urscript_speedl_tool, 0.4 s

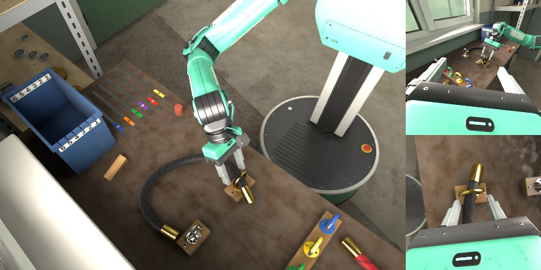R 43 742 349, 26 87 -41, -65 -16 -75, 56. L 423 531 232, -98 17 6, 9 20 97, 110. Camera 805, -5 84 54, 100 6 0

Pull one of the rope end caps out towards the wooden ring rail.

speedl(in_tool([0.064, -0.002, -0.045, -0.25, -0.38, 0.16]), a=5) # right
rq_move(125) # right
speedl(in_tool([0.001, 0.001, 0.000, 0.00, 0.00, 0.00]), a=5) # left
rq_move(0) # left
